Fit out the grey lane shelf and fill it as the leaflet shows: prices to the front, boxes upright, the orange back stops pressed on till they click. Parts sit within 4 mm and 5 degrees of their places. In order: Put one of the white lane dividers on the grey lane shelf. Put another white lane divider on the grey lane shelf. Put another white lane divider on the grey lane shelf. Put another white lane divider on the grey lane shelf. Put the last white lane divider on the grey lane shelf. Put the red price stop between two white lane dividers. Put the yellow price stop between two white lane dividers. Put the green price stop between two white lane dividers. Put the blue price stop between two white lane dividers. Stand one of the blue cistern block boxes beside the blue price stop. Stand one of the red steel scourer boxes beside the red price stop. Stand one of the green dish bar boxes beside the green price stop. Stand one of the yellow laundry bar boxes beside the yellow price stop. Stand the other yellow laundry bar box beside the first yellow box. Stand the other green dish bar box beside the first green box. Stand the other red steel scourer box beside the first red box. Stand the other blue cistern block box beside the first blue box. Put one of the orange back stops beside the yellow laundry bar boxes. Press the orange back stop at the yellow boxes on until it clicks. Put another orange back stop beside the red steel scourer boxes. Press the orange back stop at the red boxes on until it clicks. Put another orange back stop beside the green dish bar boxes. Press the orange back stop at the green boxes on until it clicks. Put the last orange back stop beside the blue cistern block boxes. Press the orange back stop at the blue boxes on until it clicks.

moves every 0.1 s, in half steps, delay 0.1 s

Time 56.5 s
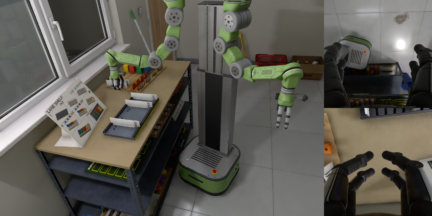C534 R398708652501600499459499409015t518485647i518515647m482515647r482485646e474658642 L634694501500600500461500408126t518574647i518426647m482426647r482574647e597652565

R471502630502504502500
R471500632
R471500632502504502500
R474506623
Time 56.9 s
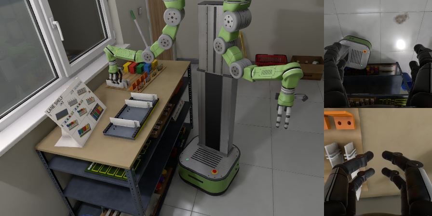C534 R391709679501600499456500410015t518485647i518515647m482515647r482485646e464652653 L634694501500600500461500408126t518574647i518426647m482426647r482574647e597652565

R476514609
R482524582502502502500
R491530546
R497528519
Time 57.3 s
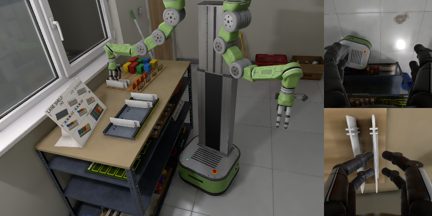C534 R386713699501600499455500411015t518485647i518515647m482515647r482485646e455641666 L634694501500600500461500408126t518574647i518426647m482426647r482574647e597652565

hold
hold
R502498498500500502500
hold
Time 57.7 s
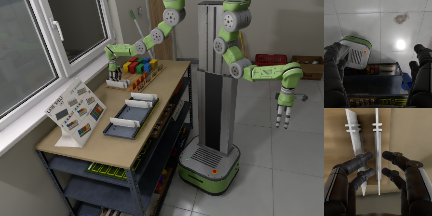C534 R386716701501600500455500411015t518485647i518515647m482515647r482485646e453640667 L634694501500600500461500408126t518574647i518426647m482426647r482574647e597652565

hold
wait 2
R504498499
hold
hold
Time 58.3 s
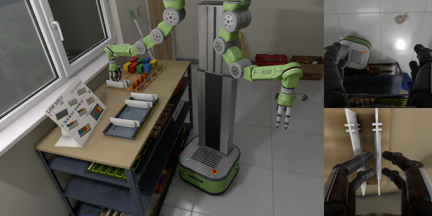C534 R386716701500600500455500411015t518485647i518515647m482515647r482485646e454640667 L634694501500600500461500408126t518574647i518426647m482426647r482574647e597652565

hold
R504512499
R504524497
R504528497
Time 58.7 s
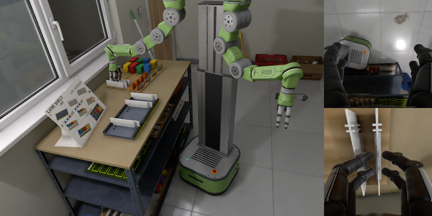C534 R386717700500600500455500411015t518485647i518515647m482515647r482485646e454640667 L634694501500600500461500408126t518574647i518426647m482426647r482574647e597652565

R502526500t500503500i500496500m500497500r500502501
R502516500t500506500i500494500m500494500r500504501
R502506500r500505500
Rt500506500i500494500m500494500r500506500
